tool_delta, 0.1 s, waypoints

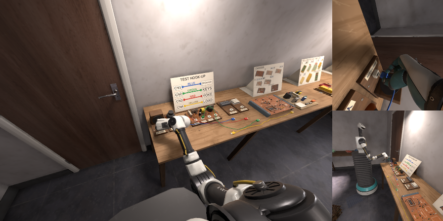R -44 630 510, -23 70 68, -95 0 -32, 5, tips 16 34 124, 15 62 125, 7 45 63, -10 43 56, -22 42 51. Base. Head -20 42. Camera 694, 0 68 73, 100 0 0

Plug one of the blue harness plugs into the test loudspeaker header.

R504500504500500500495t501510497i502490497m500500500r500500500l500500500 B500499500 E502497
